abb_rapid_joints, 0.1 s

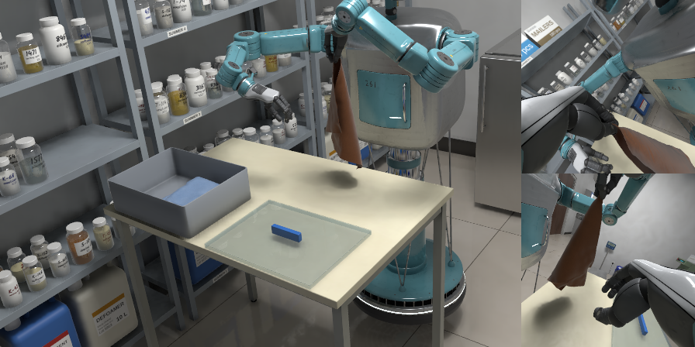R joints 101 53 -96 88 147 -68 -56, 461 -174 250, -29 31 -91, 15 95 27, 30, tips 15 24 124, 21 70 126, 4 69 125. L joints 99 14 -52 92 122 -87 -30, 354 -35 427, -10 -19 -98, 47 86 -21, 0, tips 13 -43 124, 22 -50 126, 4 -48 125. Torso joints 300. Base. Camera 1858 994 953, -66 -61 -44, -63 76 -12
T_ROB_R: MoveAbsJ [101.2,53.5,-96.2,87.8,146.5,-68.0,-55.6], vmax, fine, tool0;
T_ROB_R: g_MoveTo 30.1;
T_ROB_R: Set_thumb [14.9,24.3,124.1];
T_ROB_R: Set_index [21.4,69.8,125.9];
T_ROB_R: Set_middle [4.1,69.1,125.3];
T_ROB_L: MoveAbsJ [98.7,14.1,-52.1,91.7,121.6,-86.8,-30.4], vmax, fine, tool0;
T_ROB_L: g_MoveTo 0.0;
T_ROB_L: Set_thumb [13.2,-43.3,124.2];
T_ROB_L: Set_index [21.6,-50.2,125.6];
T_ROB_L: Set_middle [3.9,-47.7,124.7];
Set_torso [300.1];
Set_base [0.0,0.0,0.0];

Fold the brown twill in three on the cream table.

T_ROB_R: MoveAbsJ [100.5,47.7,-96.0,83.3,147.2,-71.7,-54.2], vmax, fine, tool0;
T_ROB_R: g_MoveTo 30.5;
T_ROB_R: Set_thumb [14.7,24.4,124.1];
T_ROB_R: Set_index [21.5,69.7,125.9];
T_ROB_R: Set_middle [4.1,69.0,125.3];
T_ROB_L: MoveAbsJ [98.4,11.4,-51.4,88.3,124.2,-90.9,-35.9], vmax, fine, tool0;
T_ROB_L: Set_thumb [18.5,-72.9,109.7];
T_ROB_L: Set_index [18.6,-28.7,115.1];
T_ROB_L: Set_middle [4.9,-39.0,119.7];
Set_base [0.0,0.2,0.0];
